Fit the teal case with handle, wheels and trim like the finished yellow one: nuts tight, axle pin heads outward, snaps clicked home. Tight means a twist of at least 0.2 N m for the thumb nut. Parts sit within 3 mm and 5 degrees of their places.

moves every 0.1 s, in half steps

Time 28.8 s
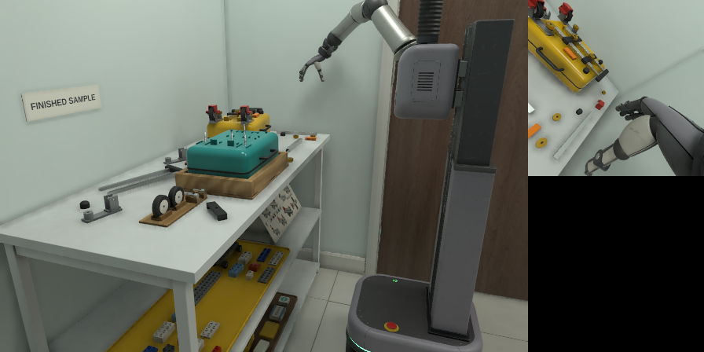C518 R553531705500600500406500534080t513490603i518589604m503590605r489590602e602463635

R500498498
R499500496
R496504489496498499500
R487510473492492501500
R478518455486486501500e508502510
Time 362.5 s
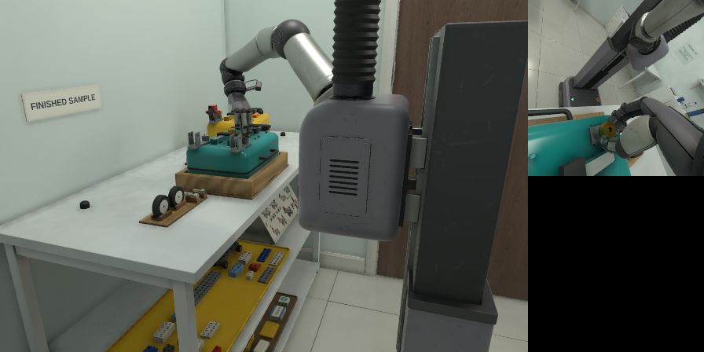C518 R486556526500600500529500404018t513523604i520554605m505553604r492534554e518493490

Rt502521493m500492497r500500498
Rt502522492i498488496m500491496r500500498
Rr500500498
Rt502526490i498486495m499490496r500500498
Rt501522492i498488496m499491496r500500498
Rt502525490i498487495m499490495r500500498
Rt503528488i498485494m500489495r500501498
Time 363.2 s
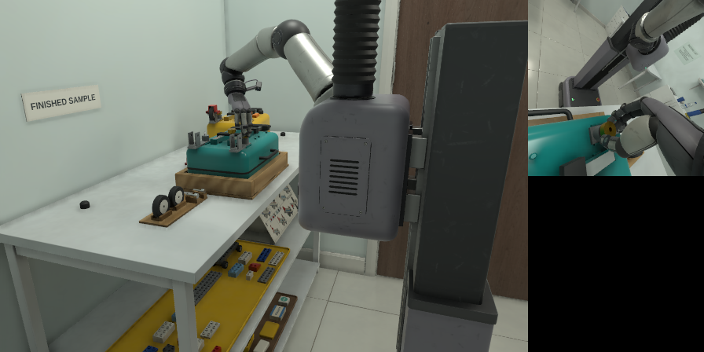C518 R486555526500600500529500404017t513523604i520554605m504553604r492534549e518493490

Rt503530487i498484494m500488495
Rt503530486m500488494r500501499
R501498496500524500500t503530487i497485494r500501499
R501498496500564500500t502528488i497486495m500489495
R501498496500602500500t502526489i497487495r500501499
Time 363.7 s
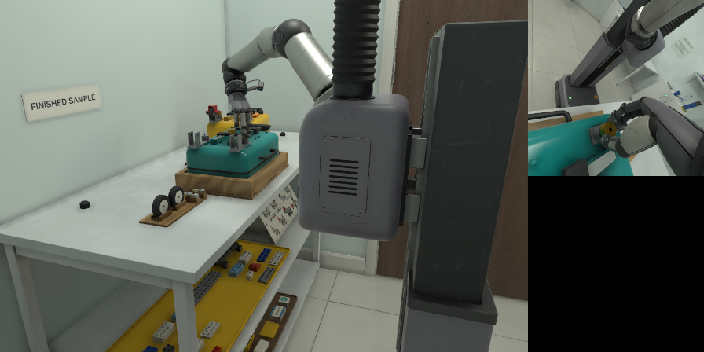C518 R486555526500600500517500401017t512524604i520553605m504553604r492536547e519492490

R501498496500626500500t503522492i498489496m501491496
R501498496500634500500t503515496i499493498m501495498
R501496496500636500500t503516495i499492498m500494498e556442459
R501496496498636500500t504519494i498491497m500493497e535438441
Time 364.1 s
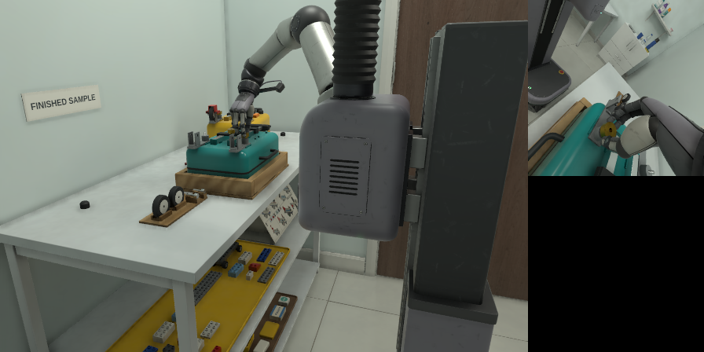C518 R486556525500600501447501415018t510523604i520553605m505553604r492536547e530485487

R501498496498636500500t505521493m500492497e491438417
R500498498500636500500t506524491i498489496m500491496e453444398
R500496498502636500500t507527489i498488495m499489495e435454387
R500496498502636500500i498487495e426468383
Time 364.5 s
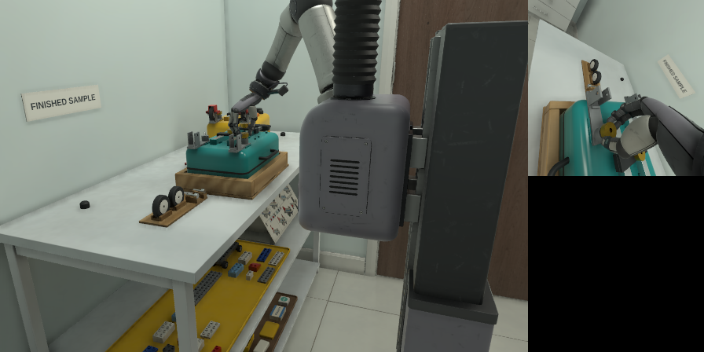C518 R486556525500600500403500477017t510523604i520553605m505553604r492536547e526475472

R502496500502636500500t507528489m500488495
R502496500500636500500t503514496i499493498m500494498e428494383
R502498498500636500500t499500500i499500500m501500500
R502498498500612500500t499498500i500501500m500501500
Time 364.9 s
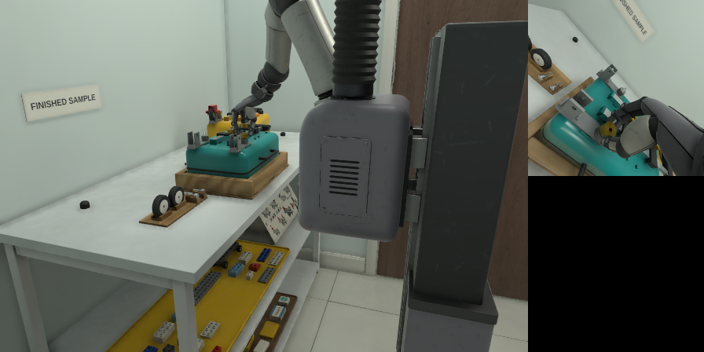C518 R486555525500600500415500553019t510523604i521554605m505554605r492536547e514473453

R502500500502570500500t500497500i500502500m500503500
R502500500502508500500t501497500i500503500m500503500
R502500500500446500500t501495500i500506500m500506500r500499502e534488549
R500498500500400500500t502496500r500498505
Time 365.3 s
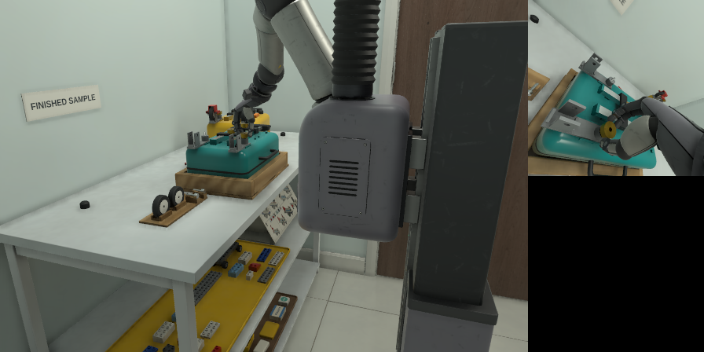C518 R486556526500600500426500567027t510519604i521558605m505558605r492536547e511474449

R500498500500376500500i499504500r500498506
R500498500502366500500m500502500r500499505e555508610
R502498498502364500500r500500504
R502498498502364500500e525536598
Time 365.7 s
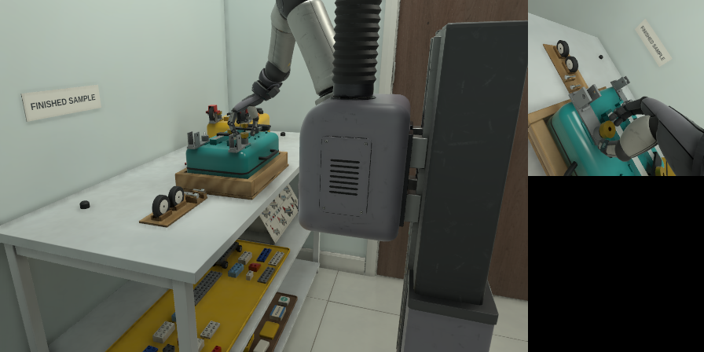C518 R486555526500600500400500500033t512517604i520562605m505562605r492534554e520474466

R503500496500366500500
R502500498500366500500e497554583
R502498498500366500500
R502498498500366500500
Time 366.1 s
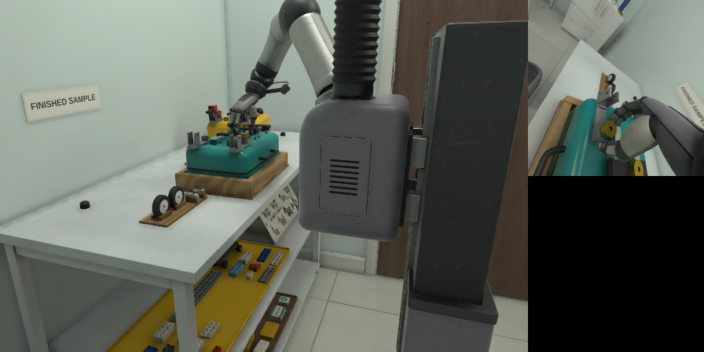C518 R486556526500600501429501429033t512516604i520562605m505562605r492534555e521482480

R500498498500366500500e467558547
R500500498498368500500t501507500i500496500m500496500e476556542
R501500496498368498500t501509500e494548542
R502498498500390500500t500504500i500496500m500496500e508536536
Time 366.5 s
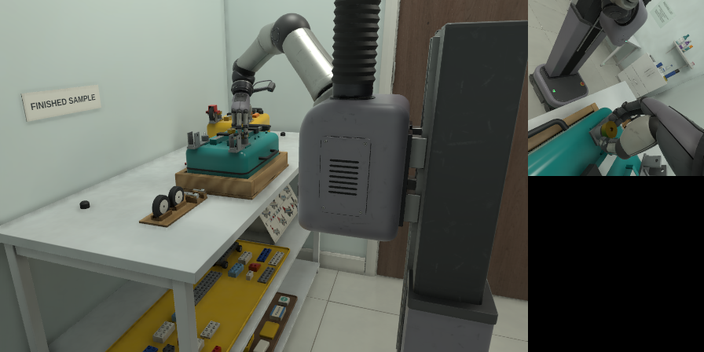C518 R486556525500600500499500400025t513521604i520559605m505559605r492534555e518491488

R502496500500432500500i500496500m500496500
Rt500497500i500496500m500496500
Rt500499500i501500500m500501500
R502498498502498500500t501508499i500497499m500497499r500500499
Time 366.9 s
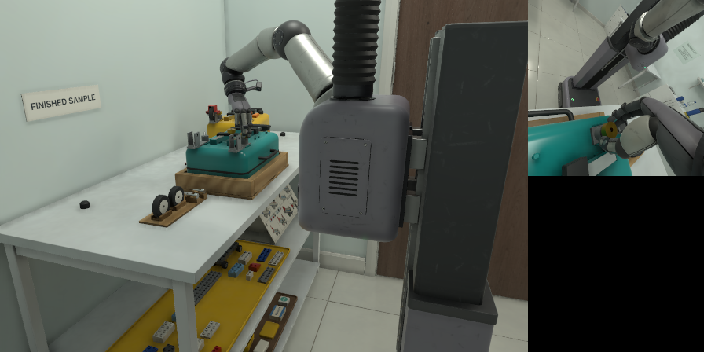C518 R486556526500600500528500404023t512521604i520556605m505557605r492534555e518494490

Rt502521494i499491497m500491496r500500498
R500498498t504531487i498485495m499485494r500500498
R500498498500500500500t504530485i498485494m499485493r500500498
Rt504531485i498484494m499483493r500500498
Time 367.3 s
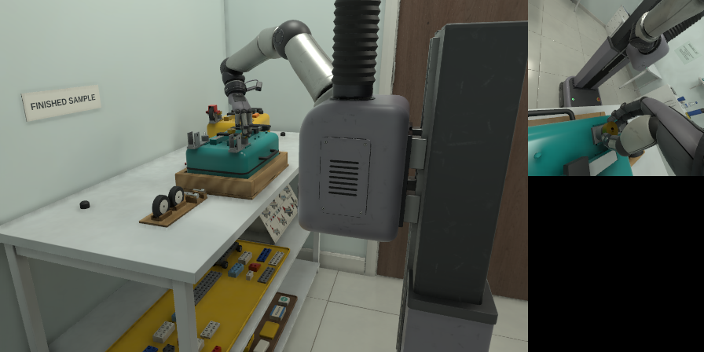C518 R486556526500600500529500404016t513526603i520554604m505556605r492534553e519493490

Rr500500498
Rr500500498
Rt503530486i496486495r500500498
Rt503528487i496488496m501485493r500500498
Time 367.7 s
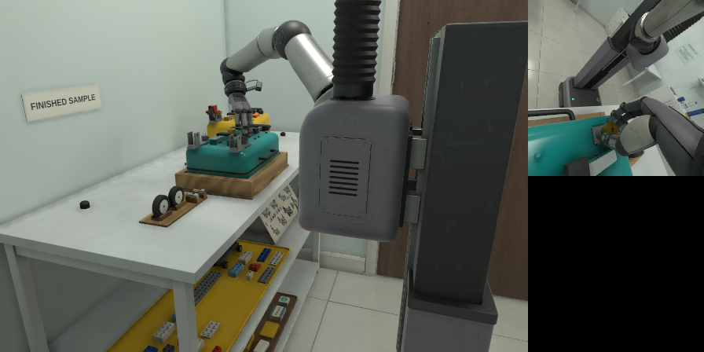C518 R486556526500600500529500404015t513526604i521553604m504556605r492534550e519493490

Rt502525489i497489496m501486494r500500498
R498498498500508500500t502522491i499489497m500488495r500501498
R498498498500542500500t501521492i499490497
R500498498500584500500m500489496r500501499
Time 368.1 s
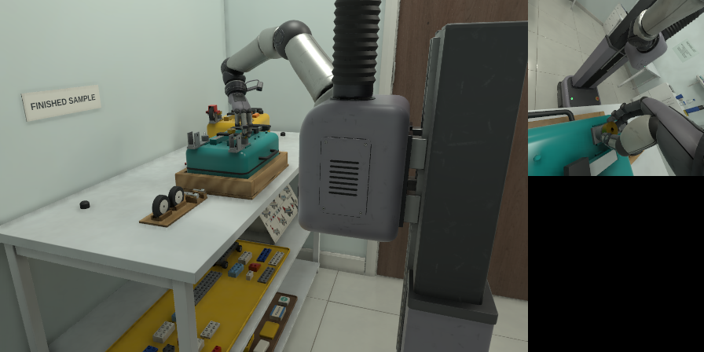C518 R486556526500600500522500403016t514526604i520553605m504556605r492535548e519493491

R500498498500616500500t500519493i498491497r500501499
R498498498500630500500t500518493
R498498498500634500500m500489496e557444468
R498498500500636500500e544436449
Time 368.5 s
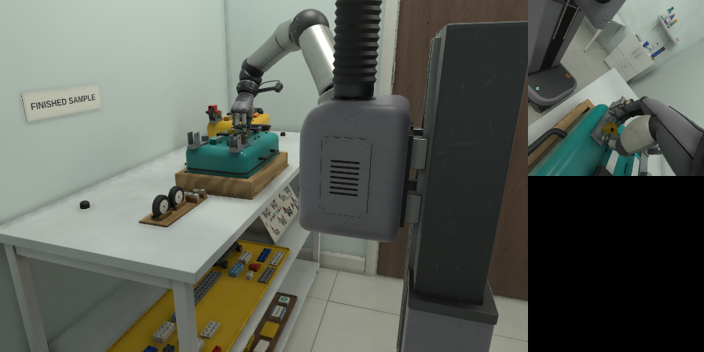C518 R486556525500600500456500410016t513526604i520553605m505556605r492536547e529486489

R496498499500636500500t501520493e505434426
R498498500500636500500t501522492i498490497m499488495e468438405
R498498502500636500500e444448392
R497498504502636500500e429462386
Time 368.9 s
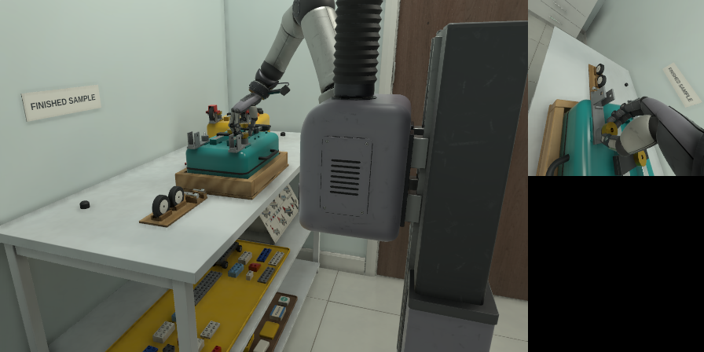C518 R486556525500600499406500467016t513525604i520553605m505555605r492536547e527476475

R499498504502636500500
R499498504502636500500t501517495i499494498m500492497e432484384
R500498502500636500500t500506498i500498499m500497499
R500498500500630498500t500499500i500501500m500501500
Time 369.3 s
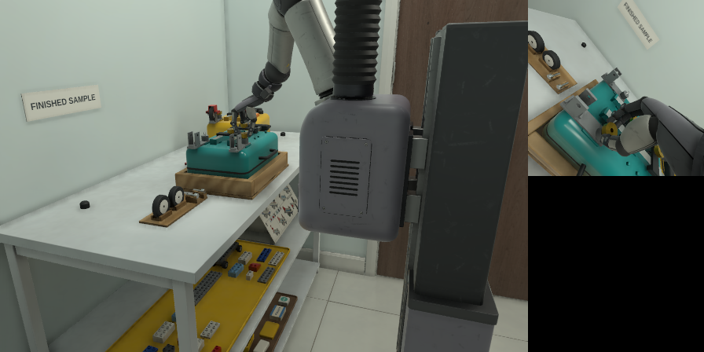C518 R486556526500600500410500543017t513524604i520553605m505556605r492536547e516472456

R500498498502592500500t500498500i500502500m500502500
R501498496502544500500t500497500i500503500m500503500
R501500496500476500500t500497500i500504500m500504500e515494519
R500500498500420500500t500494500i500507500m500506500r500499504
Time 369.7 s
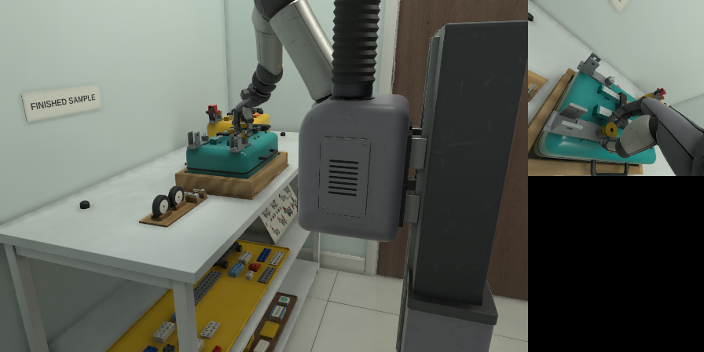C518 R486556525500600500430500571024t513521604i520557605m505559605r492536547e510474447

R500500500500384500500m500504500r500498505e567488600
R500498500502370500500t500497500m500501500r500498506
R500498498502366500500r500499504e548518606
R501498496500364500500r500500503
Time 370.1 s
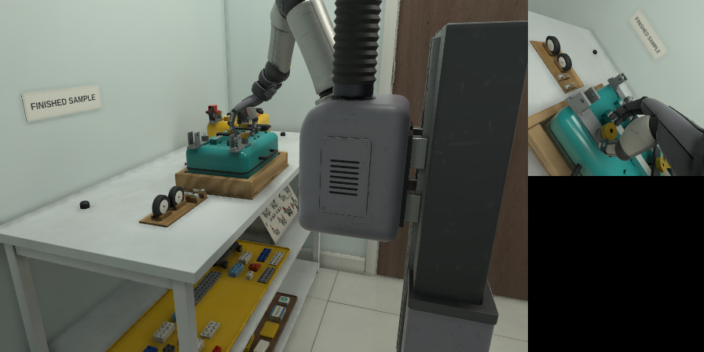C518 R486556526500600501401500510033t512517604i520562605m505563605r492534553e520473464

R503498496500364500500e517542597
R504500499500366500500
R502500498500366500500r500500501e490556577
R502498498500366500500
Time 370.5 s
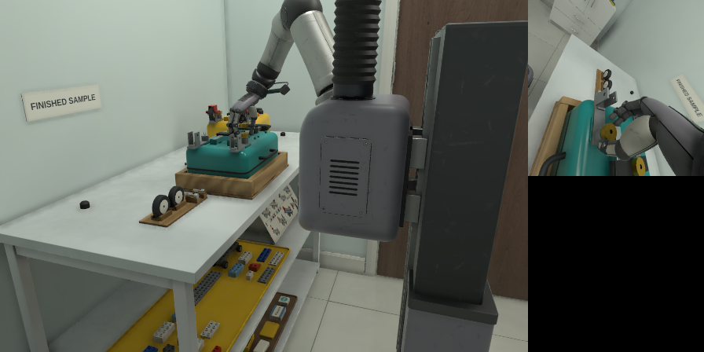C518 R486556525500600501423501437033t512516604i520562605m505562605r492534555e522481479

R502498498500366500500
R502498498500368500500t500504500i500497500m500496500
R501498496498368500500i500491500m500495500e477550538
R500498498498374500500t500504500i500496500m500495500e492542535
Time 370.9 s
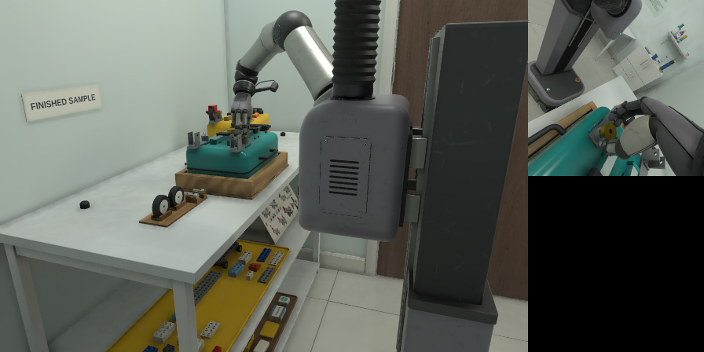C518 R486556525500600501489501401028t513519604i520559605m505559605r492534556e518490487

R500498498500410500500t500499500i500496500m500495500
R500498500500450500500t500501500i499500500m501500500
Rt500509498i499496499m500497498r500500499
R500498498t502523493i498490497m500491496r500500497
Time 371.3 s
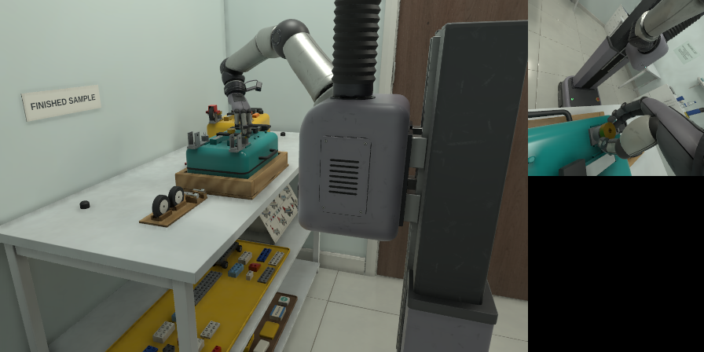C518 R486556526500600500529500404023t513519604i520555605m505556605r492534555e517493490

Rt503533487i498484495m499485494
Rt503533485i498484494m499487494r500500498
Ri498483494m500486494r500500498
Rt503533485m500486494r500500498
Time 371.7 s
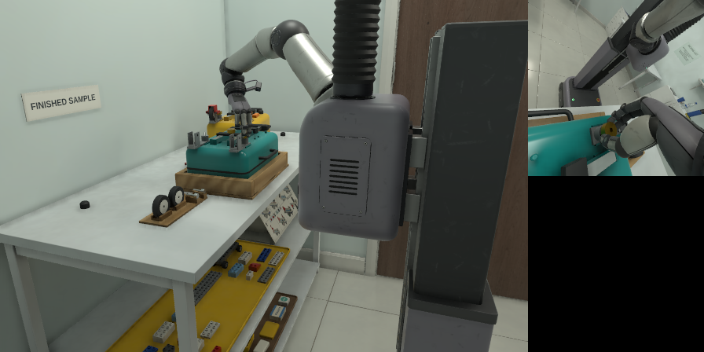C518 R486556526500600500529500404017t514523604i519553604m504553604r492534553e517493490

Rr500500498
Rt502531486i498485494m499487494r500500498
Rt502527489i498488495m500489495r500500498
Rt501523492i498490497m500492497r500500498
Rt501520493i498492497m500493497r500501498
Rt500518495m500494498
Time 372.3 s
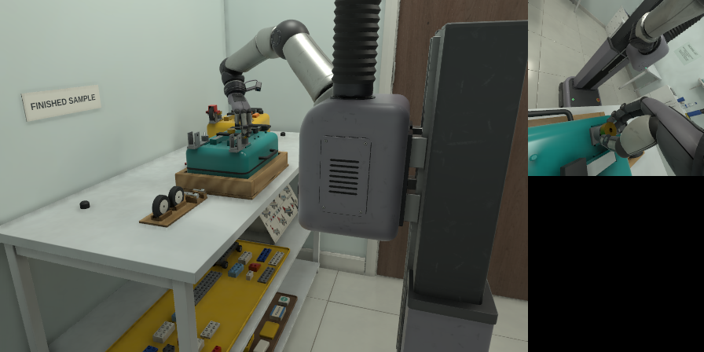C518 R486556526500600500529500404017t513523604i520552605m505553604r492534548e517493490

R501498496502524500500t500515496i499493498m500495498
R501498496502566500500t500516495r500501499
R501498496500604500500t501519494i499492497m500494497
R501498496500624500500t502522493i498491497m500492497
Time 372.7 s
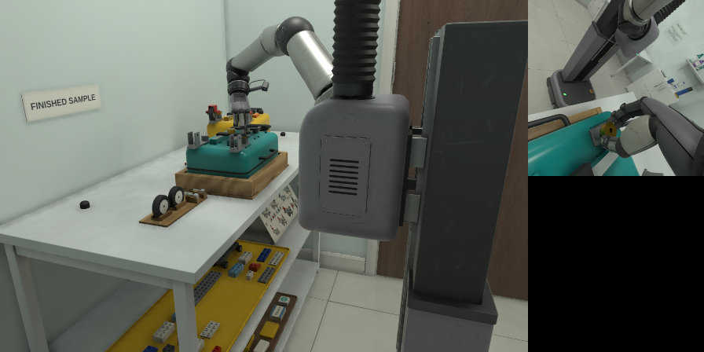C518 R486556526500600501509501400018t512522604i520552605m505553604r492536547e521491490

R501498496498632500500t503526490i498489496m500489495
R498498498500634500500t504529489i498487496m499488495e556444461
R498498498498636500500t505529488i498487495e535440443
R499498496500636500500i498488495e495438418
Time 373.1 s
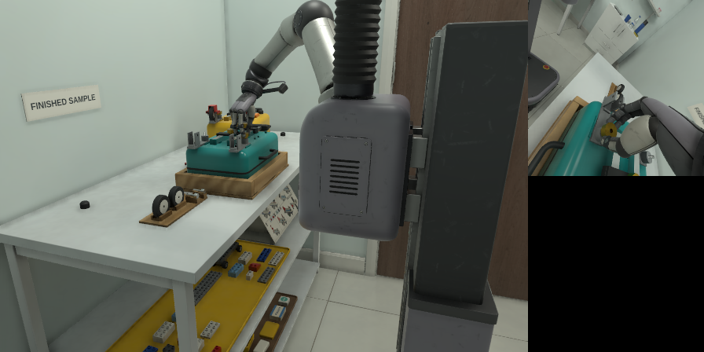C518 R486556525500600500432500427017t511523604i520551605m505553604r492536547e530482485

R500498498500636500500t505526490i498490496m500490496e457444399
R500496498500636500500t505523492i498492497m500491496e445454390
R500496498502636500500t505521493i498493498m500492497
R500498498502636500500t505518494i499493498m500493497e449474391
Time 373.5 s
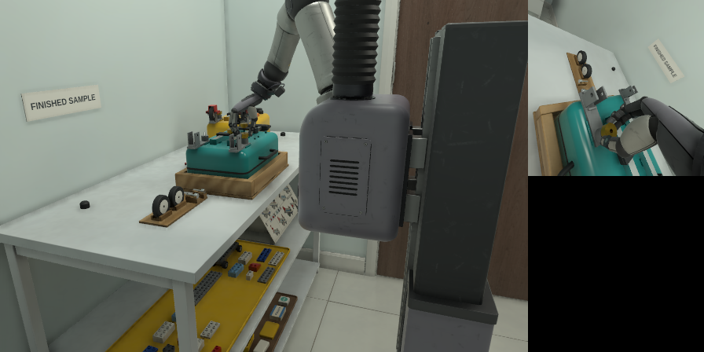C518 R486556525500600500400500497017t512523604i520552605m505553604r492536547e524474468

R502498498500636500500t502509498i500496499m500496499
R502498498500634500500t499500500i500499500m500499500e419506384
R500498498500610500500t499498500i500500499m500501500
R500500498502570500500t500497500i500502499m500502499
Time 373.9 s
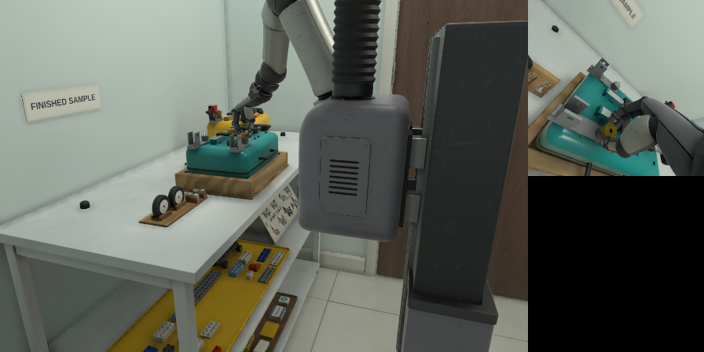C518 R486556526500600500425500566020t511521604i520553605m505555605r492536547e513473450

R500500500502510500500t500496499i500503499m500503499
R502500500500446498500t500494500i500508500m500506500r500499502
R500498500500398498500t501496500i499508500m500506500r500499504e565484589
R500498500502374500500i500505501m500503501r500498505
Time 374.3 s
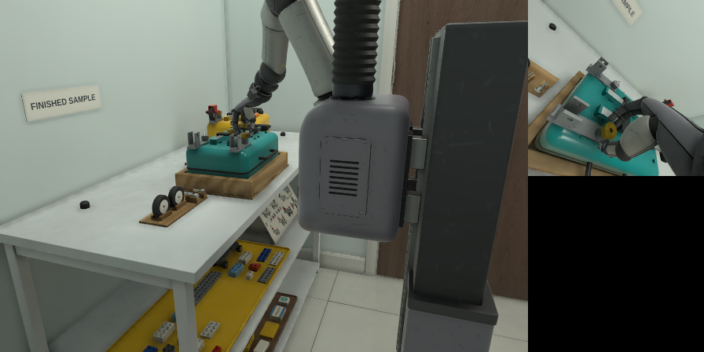C518 R486556526501600500416501555032t511516604i520560605m505561605r492535549e516472454

R500498498502366502500i500502501r500499505e558512608
R500498498500366502500t501500500r500499504
R501498496500366500500r500500503
R502498498500366500500e508548591
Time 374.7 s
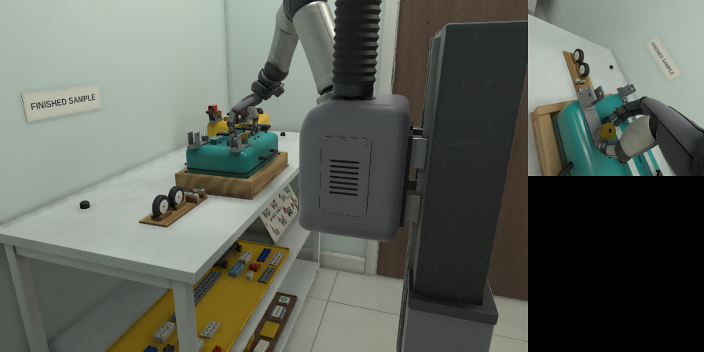C518 R486556526500600500402500481034t512516604i520562606m505562605r492534554e524475471

R502500498500366500500m500501500
R502500498500366500500
R502500498500366500500e471560560
R502498498500366500500
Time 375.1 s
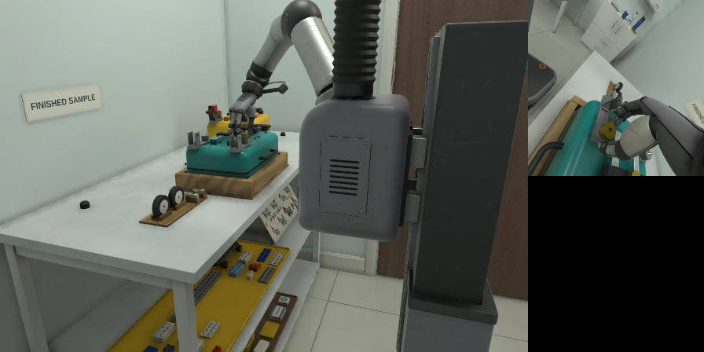C518 R486556526500600501444500417034t513516604i520562606m505563605r492534555e522484484

R501498496500366500500t500508501i500494500m500495500e465556536
R501498496500366500500t500510501e485550538
R502498498500390500500t500505500i500494500m500495500e500538533
R502496500500432500500t500500499i500495500m500494500
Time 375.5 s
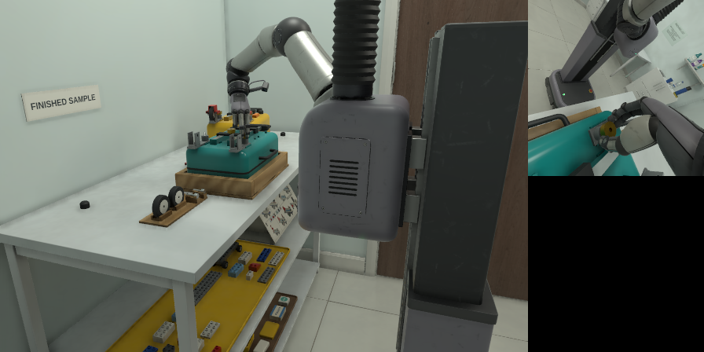C518 R486556526500600500516500401023t513521605i520557606m505558605r492534555e519492490

Rt500506498i499498499m500498499
Rt501517495i499494497m500495497r500500499
Rt502525491i498489496m500491495r500500497
Rt502527490i498488496m500490496
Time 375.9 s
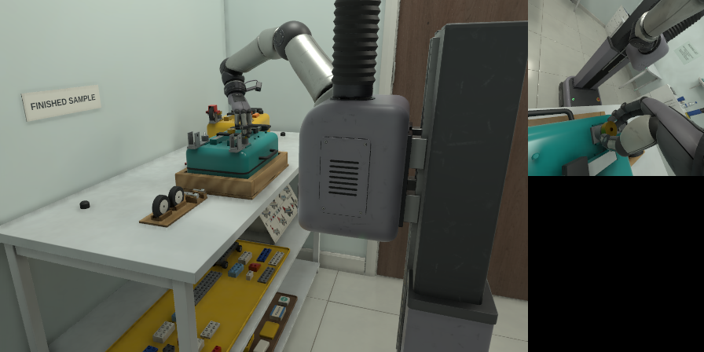C518 R486556526500600500529500404018t514524604i520555605m505555604r492534554e519494491

Rt502528488i498486495m500488495r500500498
Rt502531486i498484494m499487494r500500498
Rt502532485m499486494r500500498
Ri498484494r500500498
Rt502530485r500500498
Rt501529487i498485495m500488495r500500498
Rt501527488i498487495m500489495r500501498
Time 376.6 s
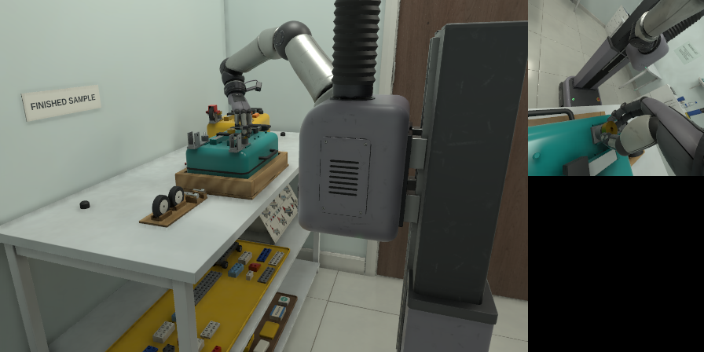C518 R486556526500600500529500404016t514525604i520554605m504555604r492534549e519494491

Rt500525489
R501498496500506500500t500522491i498489496m501491496
R501498496500542500500t500521492i498490497m501492497r500501499
R501498496500584500500
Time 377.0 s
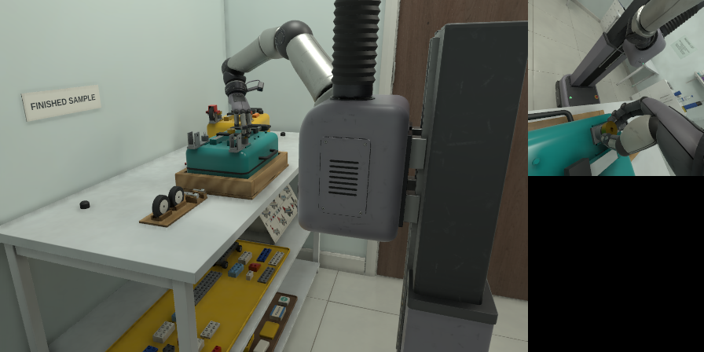C518 R486556526500600500517500401017t513525604i520554605m505555605r492535547e520493491

R501496496500616500500t500521492
R499496496500630500500r500501499e562452483
R498498498500634500500t502518494i499491498m499492497
R496498497500636500500t502517494i499492498e545438451
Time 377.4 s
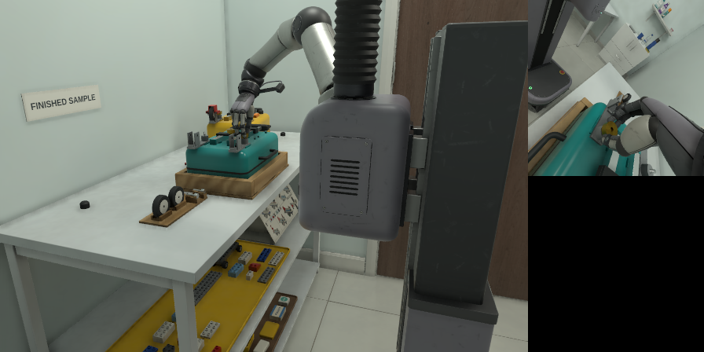C518 R486556526500600501447501415017t512525604i520554605m505556605r492536546e529486489

R496498497498636502500t502520493i499491497m499491497e507434426
R498498498500636502500t503522491i498490496m500490496e470438405
R498498500500636500500t503523491e439448389
R498496502502636498500t503524491i498491497e429460386
